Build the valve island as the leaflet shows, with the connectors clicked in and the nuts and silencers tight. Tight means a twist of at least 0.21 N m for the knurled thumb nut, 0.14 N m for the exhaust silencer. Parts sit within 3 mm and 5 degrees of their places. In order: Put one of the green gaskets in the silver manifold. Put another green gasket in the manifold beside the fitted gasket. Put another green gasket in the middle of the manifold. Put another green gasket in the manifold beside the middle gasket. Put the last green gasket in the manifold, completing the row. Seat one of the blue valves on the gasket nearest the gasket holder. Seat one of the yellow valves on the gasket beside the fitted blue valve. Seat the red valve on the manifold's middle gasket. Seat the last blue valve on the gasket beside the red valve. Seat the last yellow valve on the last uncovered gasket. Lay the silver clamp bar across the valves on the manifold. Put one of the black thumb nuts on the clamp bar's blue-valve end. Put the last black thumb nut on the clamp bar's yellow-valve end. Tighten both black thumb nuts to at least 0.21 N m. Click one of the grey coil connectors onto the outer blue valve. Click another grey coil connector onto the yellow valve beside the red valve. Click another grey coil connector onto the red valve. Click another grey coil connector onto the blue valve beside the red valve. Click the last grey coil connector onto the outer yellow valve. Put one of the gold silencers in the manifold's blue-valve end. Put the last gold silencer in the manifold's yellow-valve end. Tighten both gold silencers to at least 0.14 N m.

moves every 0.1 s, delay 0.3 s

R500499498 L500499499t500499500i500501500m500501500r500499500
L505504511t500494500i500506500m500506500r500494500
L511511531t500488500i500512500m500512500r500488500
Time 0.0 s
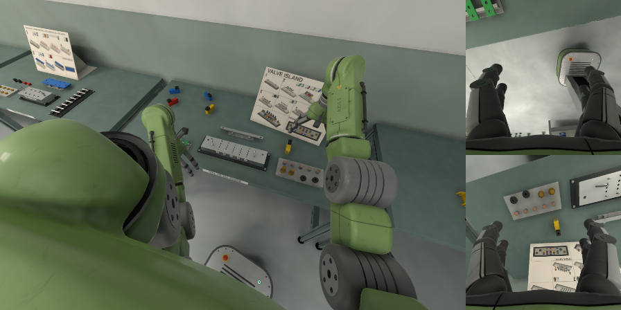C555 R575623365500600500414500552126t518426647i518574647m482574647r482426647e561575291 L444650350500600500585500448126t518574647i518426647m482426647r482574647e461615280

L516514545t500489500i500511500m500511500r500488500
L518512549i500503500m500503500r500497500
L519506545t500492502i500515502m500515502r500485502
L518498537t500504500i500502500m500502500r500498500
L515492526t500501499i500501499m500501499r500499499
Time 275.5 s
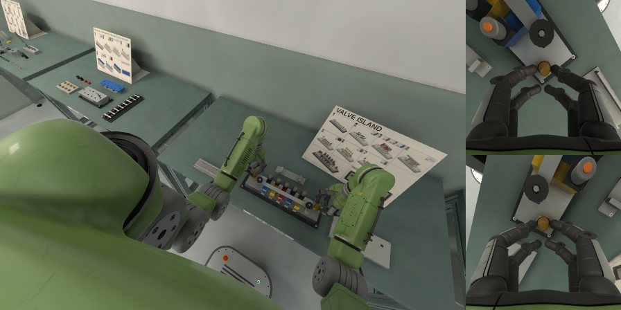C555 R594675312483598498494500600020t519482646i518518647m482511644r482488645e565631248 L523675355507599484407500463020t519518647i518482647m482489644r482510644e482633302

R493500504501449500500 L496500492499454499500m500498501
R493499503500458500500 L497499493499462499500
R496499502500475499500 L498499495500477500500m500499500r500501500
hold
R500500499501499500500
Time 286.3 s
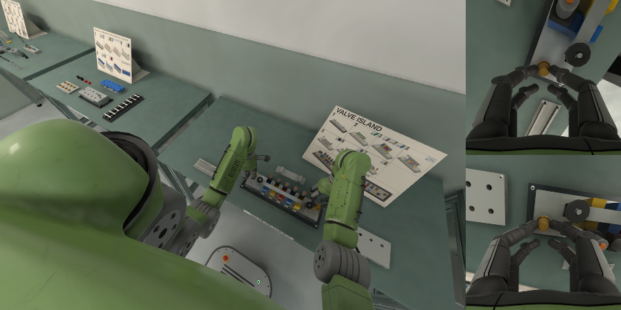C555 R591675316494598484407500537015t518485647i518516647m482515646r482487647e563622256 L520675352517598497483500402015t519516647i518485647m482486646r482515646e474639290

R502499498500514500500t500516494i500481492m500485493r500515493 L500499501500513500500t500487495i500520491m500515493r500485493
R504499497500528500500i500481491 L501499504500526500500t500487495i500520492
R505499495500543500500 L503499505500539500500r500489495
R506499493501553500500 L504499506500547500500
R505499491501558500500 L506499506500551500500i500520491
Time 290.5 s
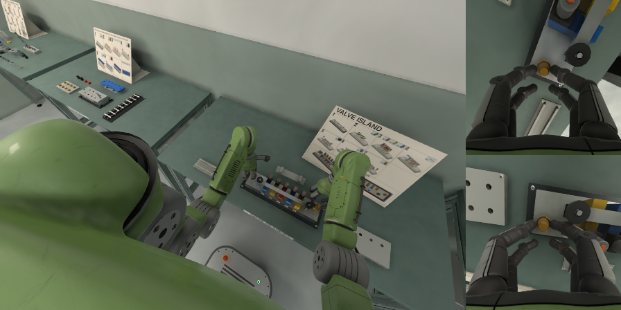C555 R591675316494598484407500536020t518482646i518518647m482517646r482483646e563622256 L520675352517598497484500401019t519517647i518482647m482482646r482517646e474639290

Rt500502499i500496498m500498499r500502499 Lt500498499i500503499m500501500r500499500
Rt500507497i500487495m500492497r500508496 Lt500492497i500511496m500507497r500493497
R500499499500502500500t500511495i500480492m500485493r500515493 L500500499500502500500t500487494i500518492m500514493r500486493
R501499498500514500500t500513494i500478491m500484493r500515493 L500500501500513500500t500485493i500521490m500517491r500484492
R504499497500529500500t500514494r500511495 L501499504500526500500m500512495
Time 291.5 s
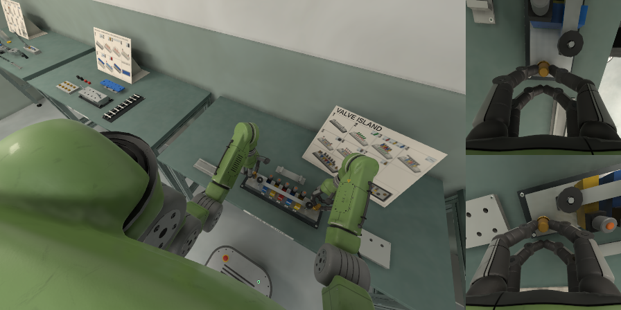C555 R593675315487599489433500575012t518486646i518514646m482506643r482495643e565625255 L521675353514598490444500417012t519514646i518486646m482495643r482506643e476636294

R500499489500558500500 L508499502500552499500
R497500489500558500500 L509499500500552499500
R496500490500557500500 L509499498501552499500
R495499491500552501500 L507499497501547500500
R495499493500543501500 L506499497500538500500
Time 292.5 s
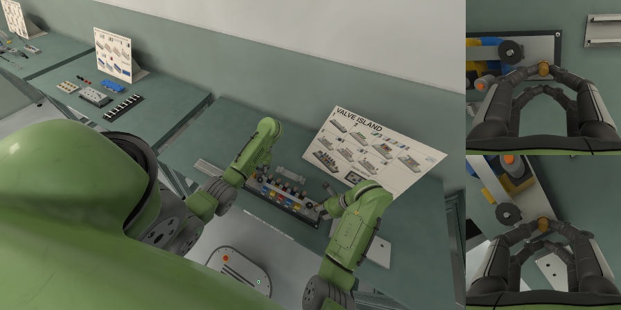C555 R591676308491598515586500552012t518486646i518514647m482506643r482495643e558639237 L528675355490598485418500557012t519514646i518486647m482495643r482506643e487624303

Rt500510496i500484494m500492497r500508497 Lt499489496i500516494m500508497r500492497
R501498499500497499500t500503499i500494498m500497499r500503499 L499498499501498500500t500496499i500506498m500503499r500497499
R502498500500486499500t500499500i500501500m500501500r500499500 L498498500501488500500t500501500i500499500m500499500r500501500
R504499502500471500500t500499500i500501500 L496499501500475500500i500499500m500499500
R505499504500456500500t500499500i500502500m500502500r500498500 L493499502500461499500t500501500i500498500m500498500r500502500
R505500507500447500500t500498500i500502500m500502500r500498500 L491500501500452500500t500502500i500498500m500498500r500502500
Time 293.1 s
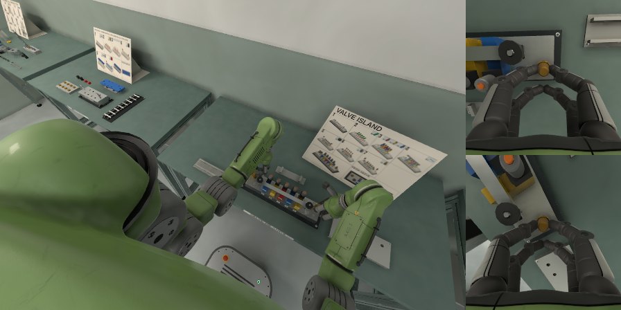C555 R592675308491598515584499554014t518485647i518515647m482507644r482494643e558639237 L527675355490598486416499555014t519515647i518485647m482494644r482507644e487623303

R503500509500443500500 L490500499500448500500
R501499510500441500500i500501499m500503500r500497500 L490500498500447500500t500501499
R498499509500441500500m500506502r500494502 L490500496500447500500m500496500r500502500
R497499509500441499500m500507502r500493502 L491500494500448500500m500494502r500505502
R495499508501441499500m500506502r500494502 L492500492500448500500m500493502r500506502
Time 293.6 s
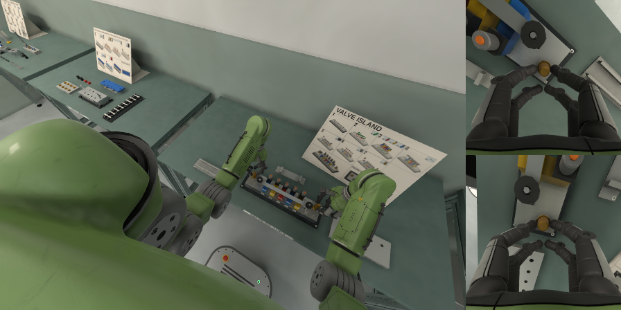C555 R594676311483598503515500599019t518483647i518518647m482509644r482491644e564634245 L524675355503599483402500481019t519518647i518483647m482492644r482510644e483628302

R493499507501442500500r500496501 L494500492500448500500m500494502r500506502
R493499505500448500500m500502501r500497501 L496500492500453500500
R494499503500458500500 L497500493500462500500m500497501r500503501
R496499501500475500500 L498499495500477500500
Rm500501500
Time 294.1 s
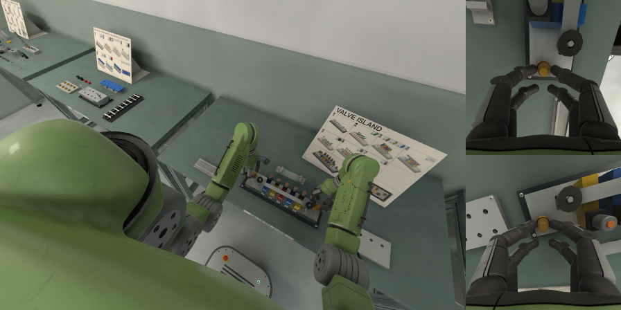C555 R592676316489599487422500563020t518482647i518518646m482517646r482484646e565626254 L521676353515599493457500410019t519518646i518483647m482484646r482516646e476636294

L500500499
hold
hold
Rt500503500i500498500m500498500r500502500 L500499499500501499500t500498500i500504499m500502500r500498500
R499500499500501499500t500505500i500496500m500495500r500504500 Lt500496500i500506499m500505500r500496500
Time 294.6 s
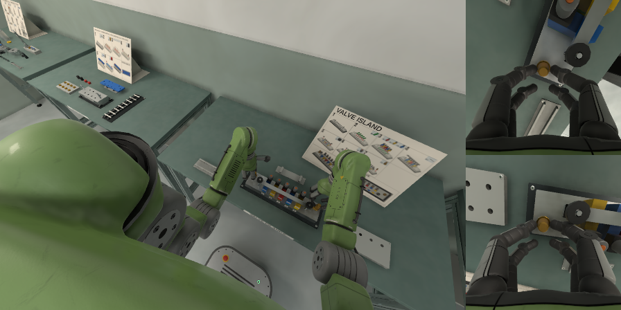C555 R591675316494599484407500536020t518482647i518518646m482518646r482482646e564624256 L520676352517599497484500401019t519518646i518483647m482482646r482518646e474639290

Rt500505500 L499499499499501500500r500496500
Rt500500499i500496500m500495500r500504500 Lt500501500i500501500m500505500r500496500
Rt500504498i500497499m500497499r500502499 Lt500499499i500504498m500502499r500498499
R500499499500502500500t500509496i500490496m500491496r500509496 L500500500500502500500t500493497i500512495m500509496r500491496
R502499498500514500500t500515495i500483493m500485493r500515493 L500500501500513500500t500488496i500519492m500515493r500485493
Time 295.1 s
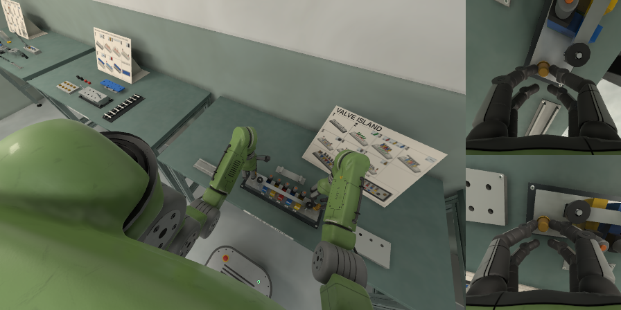C555 R591676316494599484407501537015t518485647i518516647m482514646r482486646e563624256 L520676352517598496482499402015t519515646i518484647m482486647r482514646e474639290

R504499497500529500500t500515494i500481492m500485493r500515493 L501499503501525500500t500487495i500521491m500516493r500484493
R505499495501543500500t500515494 L503499505501538499500m500511495r500489495
R506499492501552500500 L504499506500548499500t499488495
R505499491501557500500i500481492 L506499506500552500500
R503499490500559501500 L507499505500553500500
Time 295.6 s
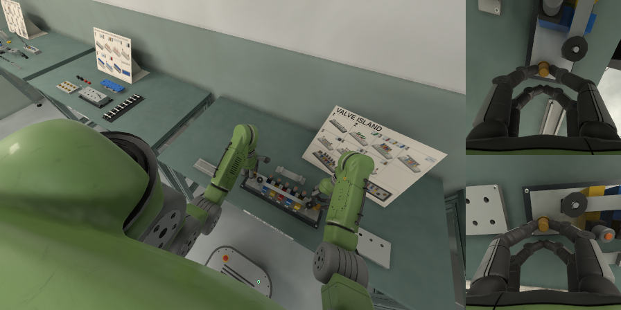C555 R592676316490599486421501561012t518486647i518515646m482505643r482494643e564625256 L521676353516598493459500409012t519514646i518486646m482495643r482506643e475638292

R501499489500559501500 L508499503500553500500
R499499489500558500500 L508499502501553499500
R497499490500558500500 L508499500501552499500
R495500490500557500500 L508499499501551499500
R494500492500552500500 L507499498500547500500
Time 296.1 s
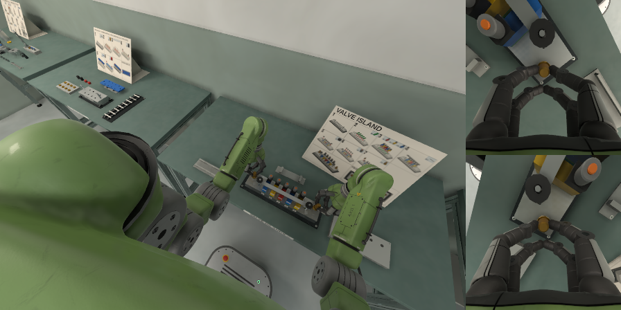C555 R593676311483599502511500599012t518487647i518515646m482505643r482494643e565633248 L524676355503598482402500478012t518514646i518487646m482495643r482506643e481630301

R495499494500543500500 L506499497500538500500
R497499496500526501500 L503499498500522500500
Re497496495 L501499499e502493499
L500499500501501499500e500494500
hold
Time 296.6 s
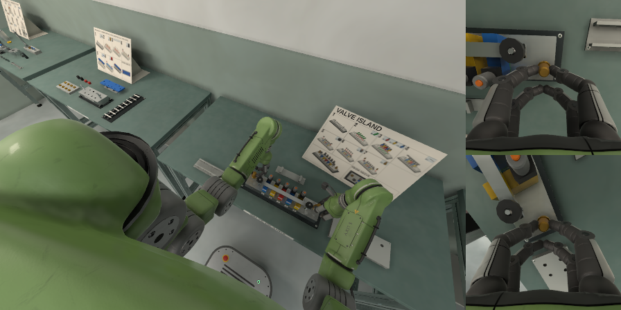C555 R592676308491599515584499554012t518487647i518515646m482505643r482494643e559639238 L528676355490598485416500555012t518514646i518486646m482495643r482506643e487624303

hold
Rt500510496i500485494m500492497r500508497 L500499500500500500500t500490496i500515494m500508496r500492497
R501498499500498499500t500504499i500495498m500497499r500503499 L499498500500498500500t500497499i500505498m500503499r500497499
R502498501500486499500t500499500i500501500m500501500r500499500 L498498501500487500500t500501500i500499500m500499500r500501500
R504499502500471500500m500501500r500499500 L496499502500474500500t500501500i500499500m500499500
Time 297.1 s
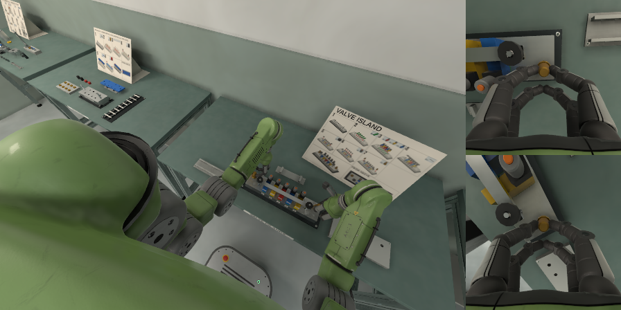C555 R591676308491598515586500551012t518487647i518515646m482505643r482494643e558639237 L528676355490598485418500557012t519514646i518486646m482495643r482506643e487623303

R505499505500456500500t500499500i500502500m500502500r500498500 L493499502500461500500t500502500i500499500m500498500r500502500
R505500507500447500500t500498500i500502500m500502500r500498500 L491500500500452500500i500499500
R504500509500442500500i500503500m500502500r500498500 L490500499500447500500
R501500509500441500500t500498499i500501500 L490500498500447500500
R499499509500441500500m500503500r500498500 L490500496500447500500
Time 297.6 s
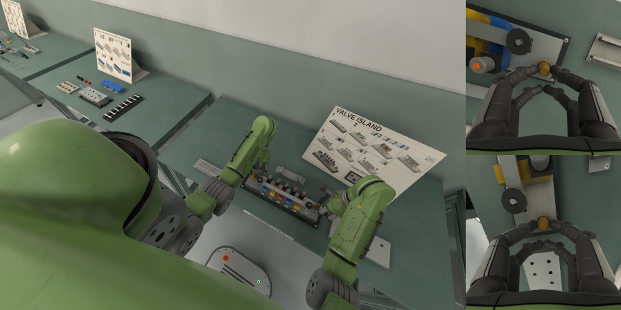C555 R593676310486599510554499584017t518484647i518517647m482508644r482492643e561637241 L526676356497598483402500519017t519517646i518484647m482493644r482508643e485625303

R497499509500441500500i500499500m500504501r500497501 L491500494499447500500
R495499509500441500500m500506502r500495502 L493500492499447500500i500499499m500498500r500502500
R493499507500442500500m500506502r500494502 L494500492500448500500i500499500m500493502r500505502
R493499505500448499500m500505502r500495502 L495500492500454500500m500492502r500507502
R493499503500457499500 L497499493500462500500i500499500m500493502r500506502
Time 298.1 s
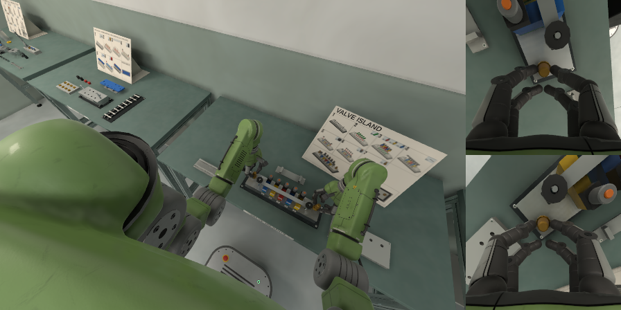C555 R593676314485599492453500588021t518482646i518518647m482512644r482489644e566629252 L522676354512598487428500431018t519518646i518483647m482492644r482509644e478633298

R496500501500475500500r500498501 L499499495499477500500r500504501
Lr500503501
R500500499501499500500m500501500 L500500499500499500500m500498501
Re500493500
R499499499500500500500
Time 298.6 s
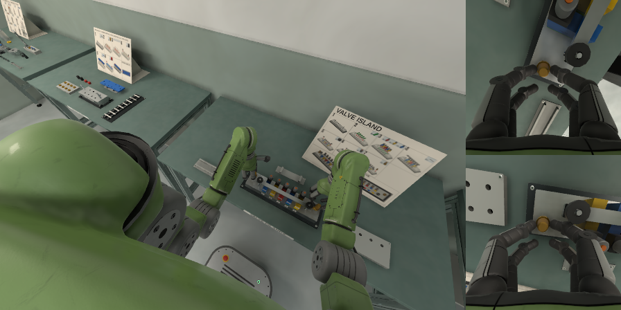C555 R591676316494598483407501536020t518482646i518518647m482517646r482483646e564624257 L521676352518598496483499401019t519518646i518482646m482483646r482516646e474638290

hold
L499499499
R500499499t500502500i500497500m500498500r500502500 Lt500498500i500502500m500503500r500498500
R501499499500501500500t500504500i500495500m500495500r500505500 Lt500496500i500505500m500505500r500496500
Rt500504500i500495500 L499499500500501501500t500496500m500505500r500496500
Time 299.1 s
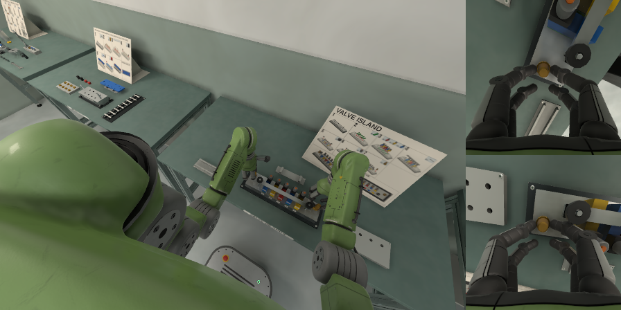C555 R591676316494598484407500536020t518482646i518518647m482518646r482483646e563623256 L521676352518598497483500401019t519518646i518482646m482482647r482518646e473638290

Rt500504500i500499500m500495500r500505500 Lt500501500i500502500m500505500r500496500
Rt500502499i500494498m500497499r500503499 Lt500498499i500504499m500504499r500498499
Rt500507497i500486494m500490495r500510495 Lt500492497i500511496m500510496r500491497
R500500499501503500500t500512494i500479490m500484492r500516492 L500500499501502500500t500486495i500518492m500516492r500485493
R502499498501514500500i500479490m500486493r500515493 L500500501501513500500t500486494i500520491m500515492r500484493
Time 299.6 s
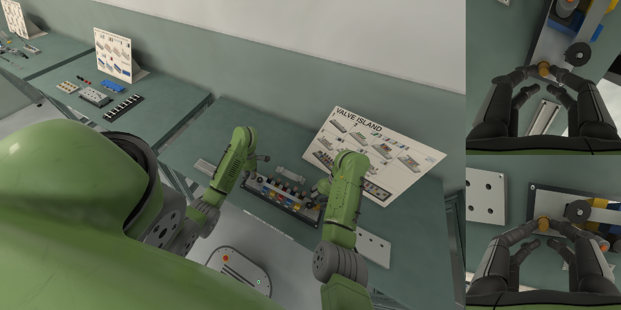C555 R591676316494598484407500537015t518485647i518516647m482513646r482488647e564623256 L520676352517599496482499402016t519516647i518484647m482488647r482513646e474638290

R505499496500528500500t500513495i500479491m500489495 L501499503500526500500t500485494i500520491m500512494
R506499494500543500500 L503499505499539500500
R507499492500553500500 L504499506500547500500
R505499490500558501500m500489495 L506499506500551500500
R504499489500558501500 L507499505500553500500
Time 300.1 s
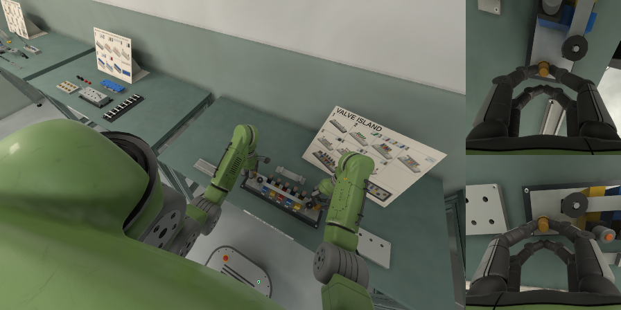C555 R592676316490599486420500560012t518486646i518515646m482506643r482495643e565624256 L521676353515599493459500409012t519514646i518486646m482495643r482507644e475637292

R502500489500558500500 L508499503500553500500
R500500489500558500500 L509499501500552499500
R497499489500558500500 L509499499500552499500
R495500490500557500500 L509499498500552500500
R495500492500552500500 L508499497500546500500
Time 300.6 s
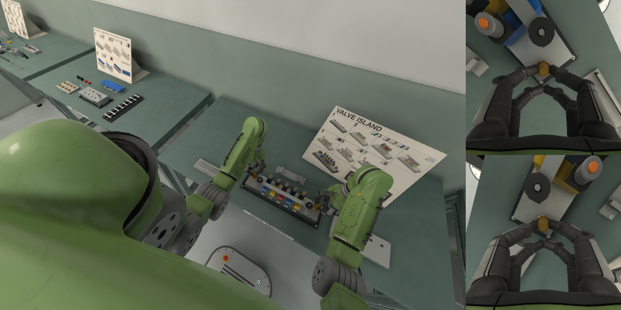C555 R594676312483599502511500599012t518486646i518514647m482506643r482495643e565632248 L524676355503598483402499478012t519514646i518486646m482495643r482507644e481630301

R495499493500543501500 L506499496500538500500
R496499496500526501500 L503499497500523499500
R499500498500510500500
hold
hold
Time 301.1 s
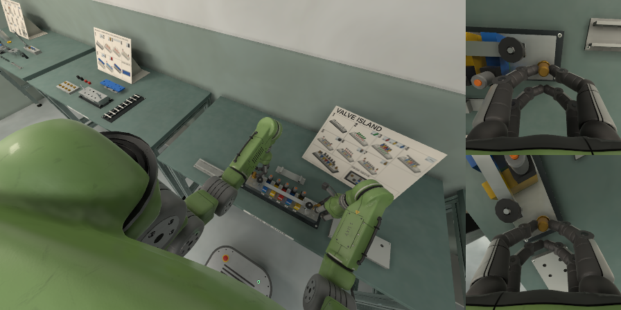C555 R592676308490598515584500554012t518486646i518514647m482506643r482495643e559639238 L528676355490598485416500555012t519514646i518486646m482495643r482507644e487624303

R500499499t500510496i500484494m500492497r500508497 Lt499490496i500516494m500509496r500491496
R500498499500498500500t500503499i500495498m500497499r500503499 L499498499501498500500t500496499i500505498m500503499r500497499
R502499500499487499500t500499500i500501500m500501500r500499500 L497498500502486500500t500501500i500499500m500499500r500501500
R504499502498473498500t500499500 L495499501503470499500t500501500i500499500m500499500r500501500
R504499504498460497500t500498500i500501500m500502500r500498500 L492500501504455499500t500502500i500499500m500498500r500502500
R504500507498451497500t500498500i500502500m500502500r500498500 L490501500505445499500t500502500i500498500m500498500r500502500
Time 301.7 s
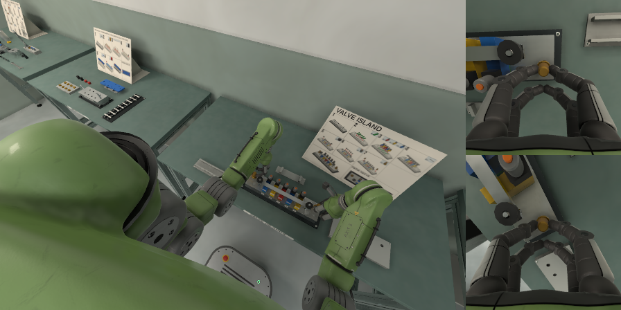C555 R592676308491598515584500554014t518485647i518515647m482507644r482494644e558639237 L527676355491599486416500555014t519515647i518485647m482495644r482507644e487624303

R503500508498446496500t500497500i500503500m500503500r500497500 L489501498506441500500t500503500i500497500m500497500r500503500
R501500508498445495500t500499500m500503500r500497500 L490501496505440501500
R499500508500445495500m500506502r500493502 L491500494505439502500t500501500m500493501r500505501
R498500508501446495500m500507502r500492502 L492500493504441504500m500492502r500506502
R496500507502446495500m500506502r500493502 L494500492503446504500m500493502r500506502
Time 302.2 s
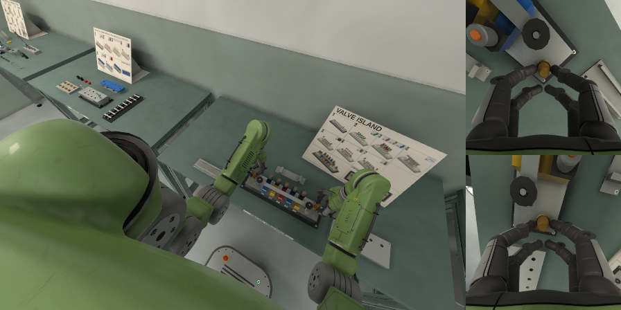C555 R594676311490599503520500598021t519481647i518518647m482510644r482491644e562635244 L524676355502600492405500470021t519519647i518482647m482491644r482510644e481631298

R495500506502447496500m500504501 L497501493502456504500m500495502
R494500504502452497500t500499500m500503501 L498500495502474502500r500503501
R494499503503460497500r500498501 L499500498501490501500
R496500501502476499500 Lm500499500
L500499499m500499500
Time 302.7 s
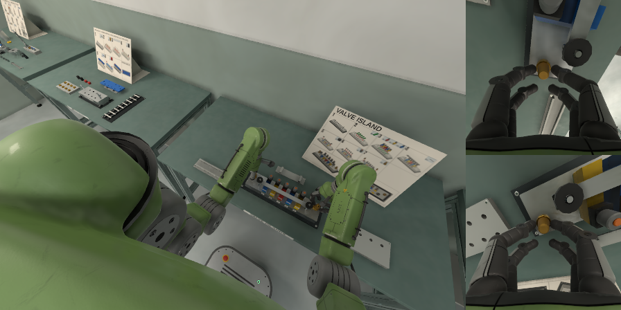C555 R593677315498600498431500573021t519481647i518519647m482517646r482483646e561632249 L521677352500600500466500406022t519519647i518481647m482483646r482517646e478636293

R500499499500499500500
R500499499
Rt500503500i500496500m500498500r500503500 Lt500496500i500504500m500503500r500497500
R499500499500501500500t500506500i500494500m500495500r500505500 Lt500494500i500506500m500505500r500495500
Ri500494500r500506500 L500500499500501500500t500494500m500505500r500495500
R500499499500501499500t500506500i500499499m500495500r500506500 Lt500499499i500501499m500505500r500495500
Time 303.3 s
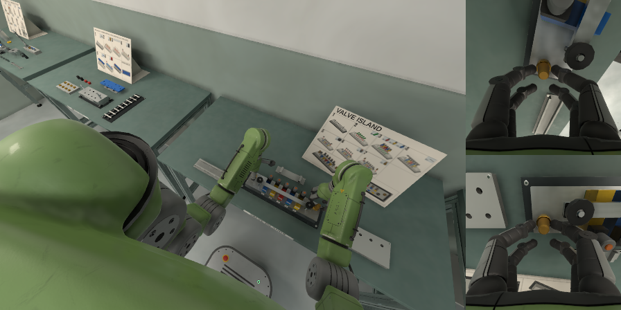C555 R592677316500600500413500550022t519481647i518519647m482519646r482481647e560632248 L521677352500600500470500405022t519519647i518481647m482481647r482518647e478637292

Rt500503499i500496498m500499500r500502499 Lt500493497i500509496m500506497r500494497
Rt500511495i500482493m500487495r500513494 Lt500492497i500511496m500507497r500493497
R500500499500502500500t500518491i500470486m500477488r500523488 L500499500500502499500
R501499498501512500500t500521489i500467483m500475486r500525486 L500499501500511499500i500511497m500504499r500496499
R503500497501525500500t500522490m500480489r500520489 L501499502500522500500t500491497i500512496m500504499r500496499
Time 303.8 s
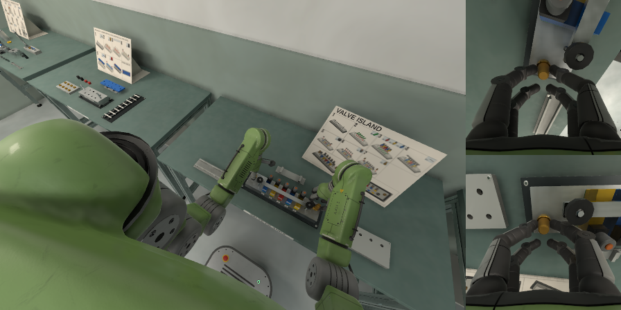C555 R592677316501600500414501551016t519485648i518517647m482513646r482488647e560632248 L521677352500600500469500405016t519516647i518483647m482488646r482512646e478637292

R504500495500537500500t500521490i500469485m500481490r500518490 L502500504500533500500t500489496i500514495m500505498r500495498
R504500494500545500500i500470485m500482490 L504500504500541500500t500488495i500516494m500506497r500494497
R503503493500549500500t500520491r500517491 L505503504500544500500t500487495i500517494m500507497r500493497
R502506492500550500500t500519491i500472486m500483491r500516491 L505506503500545500500i500517493m500508496r500492496
R501509492499551500500m500484492r500515492 L506509502500545500500t499485494i500518493m500509496r500491496
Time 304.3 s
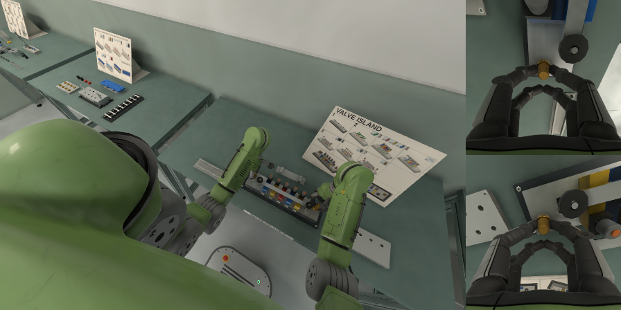C555 R593677315500600501434500575012t519487647i518515647m482506643r482496643e560633247 L521677354500600500443500418014t519515647i518485647m482493644r482506644e479636293

R500512492499550500500t500519491i500473487 L506512501500545501500t499484493i500519492m500510495r500490495
R499512492499551500500 L506512500500545501500t499483493i500520492m500511495r500489495
R498512492498550500500 L506512499500545501500i500522491m500512494r500488494
R498512493498545500500t501521490i500471485m500482490r500517490 L506512498500541502500t499482492i500524490m500513493r500487493
R498512494498537500500 L505512497500533502500i500525489m500515493r500486493
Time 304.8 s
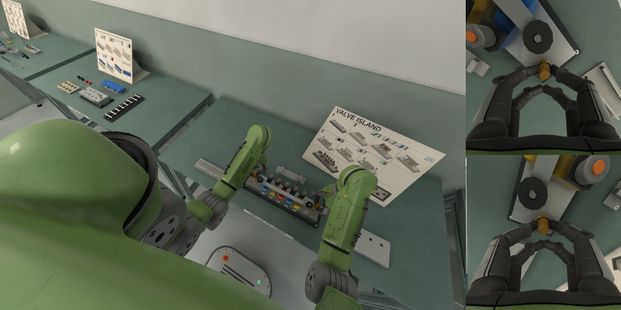C555 R594677313500600502517498599012t518486647i518514646m482506643r482496643e561636247 L525677357501600500401501484013t519515647i518486646m482494643r482506643e481634297

R500511495497523500500t501522489i500470485m500480489r500519489 L502512497500520502500t499480492i500526489m500516492r500484492
Rt502523489i500469484m500479488 Lt498479491i500527488m500517491r500483491
Rr500520489 Lt498479490i500528487m500517490r500482490
Ri500469484 Lt498478489i500529486m500519489r500481489
R503510495t501518492i500476489m500484492r500516492 L498511497t498483492i500523490m500515492r500485492
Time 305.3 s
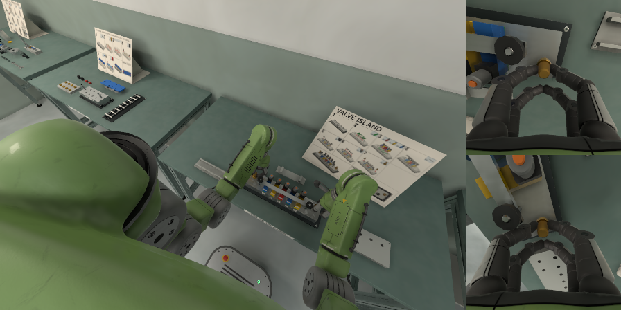C555 R593677311500600503576498565012t517485647i518513646m482506643r482496643e560638244 L529677357501600500410502544013t520515647i518486646m482495643r482505643e483632297

R502504495t500506497i500491497m500494497r500506497 L498505497t499494498i500508498m500505498r500495498
R503498495497500500500t500499500i500501500m500501500r500499500 L498499497500499501500t500501500i500500501m500499500r500501500
R504497497498490499500t500498500i500501500m500501500r500499500 L497498497501489501500t500502500i500499500m500499500r500501500
R504498499499477499500t499498500i500502500m500501500r500498500 L495498498501477501500t500502500i500498500m500498500r500502500
R503499501499465499500i500502500m500502500r500498500 L493499498501465500500t500502500m500498500r500502500
R503499503499457500500t500498500i500503500m500503500r500497500 L493500499500458500500t500503500i500497500m500497500r500503500
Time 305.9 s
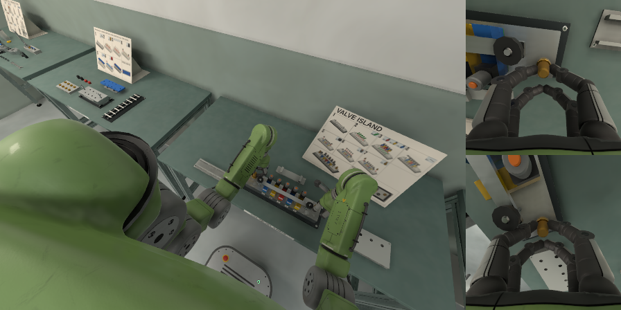C555 R592677309500600501576499564014t518484647i518514646m482507644r482495643e559637242 L528677355501600499410501544015t520515647i518485646m482494644r482506644e482632296

R502500505500459500500t500498500i500503500 L494500499500459500500t500502500i500498500m500496500r500504500
R501500505500466500500t500499500 L495500500500466500500t499501500m500493502r500507502
R500500503500480500500m500503500r500496500 L496500499500480500500m500493502r500507502
R500499501500492499500t501500499i500499500m500505501r500494501 Lm500494502r500506502
Rt501500500i500499500m500506502r500493502 Lm500496501r500504501
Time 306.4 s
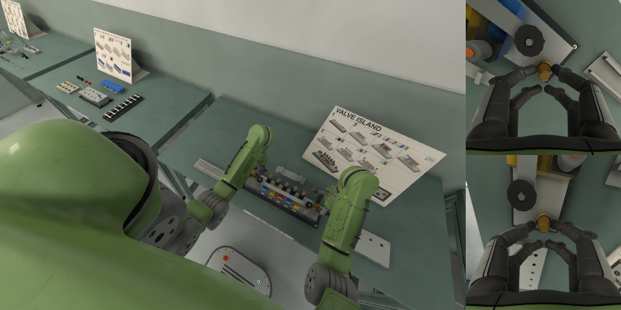C555 R594677311500600500527500596022t517481647i518518646m482510644r482491644e560635245 L525677355500600500401500486022t520520647i518482646m482490644r482510644e480634295

Rt501500500i500500501m500505502r500494502 L500500499500500500500t499499500i500500501
R499500498r500496502 Lm500498501
Rm500502501r500497501
Rt500503500i500497500m500499501r500501501 Lt500496500i500503500m500502501r500498501
R499499499500501501500t500506500i500494500m500496501r500504501 L499499499501501500500t500494500i500506500m500505500r500496501
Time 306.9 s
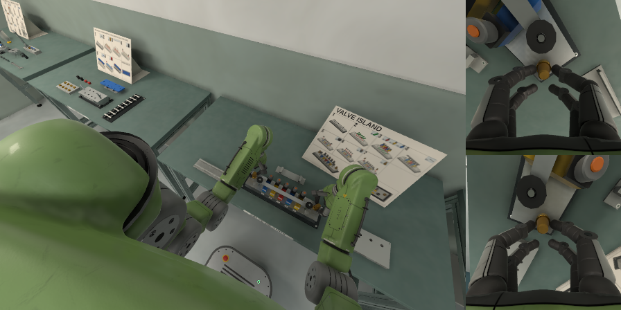C555 R594677312501600500510500600022t518480647i518519646m482516646r482484645e560635245 L524677355500600500405500469022t519520647i518481646m482482646r482518646e480634295

Ri500494499m500495500r500504500e501494500 Lt500499500m500506500e500495500
Rt500506500i500499500m500494500r500505500 L499500499500501501500t500500499i500501499m500506499r500494499
Rt500506497i500491496m500492497r500507497 Lt500492497i500510496m500508497r500491497
Rt500514493i500477489m500481490r500519491
Rt500521488i500466481m500473483r500528484
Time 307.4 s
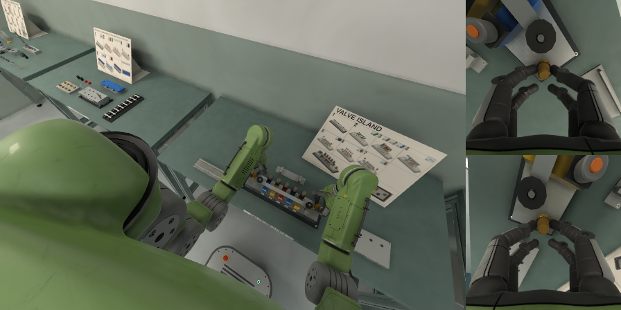C555 R594677312500600500511500599016t518484647i518516648m482515647r482485647e560634245 L524677355500600500405500470017t518517648i518484648m482485647r482515647e480634294

Rt500521489m500478487r500522487 Lt500492497i500511496m500504498r500497498
R499500499500502500500t500523488i500466481m500478486r500523486 L500500500501502500500t500491497i500513496m500504498r500496498
R499503497500511500500i500465480m500477486r500523486 L501503500501511500500t500490497i500514495m500505498r500495498
R499506496500523500500 L503506500500523500500t500489496i500514495m500506498r500494498
R498509494499535500500 L505510499499535500500t500487495i500515494m500507497r500493497
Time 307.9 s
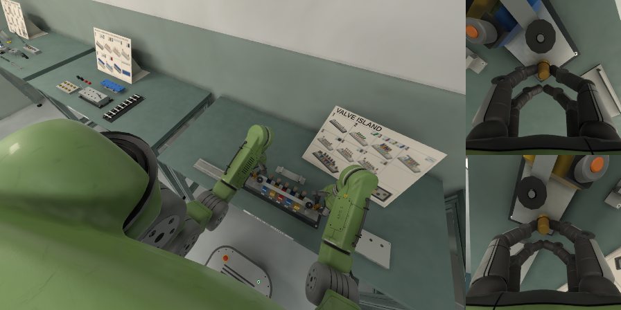C555 R594677312500600500511500599013t518486646i518515646m482505642r482494643e560634245 L524677355499600500405499470015t518515647i518484647m482493644r482507644e480634295

R497511493499542501500i500466481 L506512498499542501500i500516493m500508496r500492496
R497512493499541501500 L505512497500541501500t499486494i500518493m500509495r500491495
R498511494498535500500 L504512496500535501500t498485494i500520493m500510495r500490495
R500511494497522500500 L501512495500521501500t498484493m500511494r500489494
Li500522492m500512494r500488494
